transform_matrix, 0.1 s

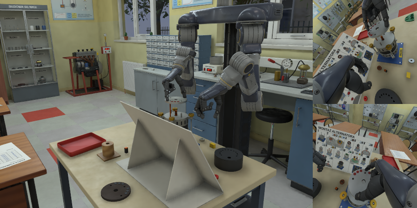R 405 69 1060, 5 41 -91, 99 -12 0, 54, tips 15 1 125, 16 93 126, 7 45 63, -10 43 56, -22 41 51. L 403 272 1023, 0 1 -100, -70 71 1, 34, tips 16 -22 124, 24 -71 126, 6 -71 125, -10 -40 66, -21 -39 60. Base. Camera 1138 953 1360, -55 -79 -28, -81 58 -3
right matrix: 0.113 0.992 0.049 0.405 0.906 -0.123 0.406 0.069 0.409 -0.001 -0.913 1.060; gripper: 0.054; thumb: 0.015 0.001 0.125; index: 0.016 0.093 0.126; middle: 0.007 0.045 0.063; ring: -0.010 0.043 0.056; little: -0.022 0.041 0.051
left matrix: -0.710 -0.704 -0.003 0.403 -0.704 0.710 0.007 0.272 -0.003 0.007 -1.000 1.023; gripper: 0.034; thumb: 0.016 -0.022 0.124; index: 0.024 -0.071 0.126; middle: 0.006 -0.071 0.125; ring: -0.010 -0.040 0.066; little: -0.021 -0.039 0.060
base: 0.000 0.000 0.000

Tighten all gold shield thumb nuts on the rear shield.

right matrix: 0.111 0.993 0.050 0.406 0.905 -0.122 0.407 0.069 0.410 0.000 -0.912 1.054; gripper: 0.039; thumb: 0.016 0.028 0.124; index: 0.017 0.065 0.125; ring: -0.011 0.043 0.057; little: -0.021 0.041 0.051
left matrix: -0.710 -0.704 -0.003 0.403 -0.704 0.710 0.008 0.272 -0.003 0.008 -1.000 1.023; thumb: 0.015 -0.022 0.124; index: 0.024 -0.071 0.125; ring: -0.010 -0.040 0.065; little: -0.021 -0.039 0.059
